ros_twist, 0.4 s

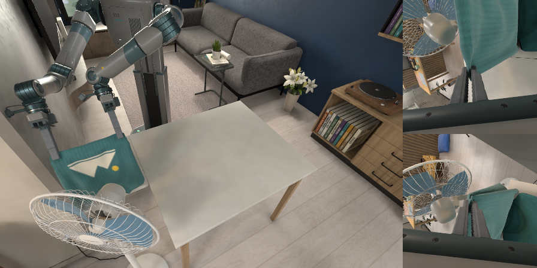R 907 -43 336, 55 40 -73, -59 -44 -68, 7. L 766 152 337, 55 40 -73, -59 -43 -69, 8. Base. Camera 1355 544 968, -72 -6 -70, -11 99 3

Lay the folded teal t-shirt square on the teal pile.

right_twist: {linear: {x: -0.087, y: -0.065, z: -0.083}, angular: {x: -0.06, y: 0.09, z: 0.00}}
right_gripper: {position: 0.004}
left_twist: {linear: {x: -0.086, y: -0.063, z: -0.086}, angular: {x: -0.06, y: 0.10, z: 0.00}}
left_gripper: {position: 0.007}
cmd_vel: {linear: {x: 0.000, y: 0.000}, angular: {z: 0.000}}
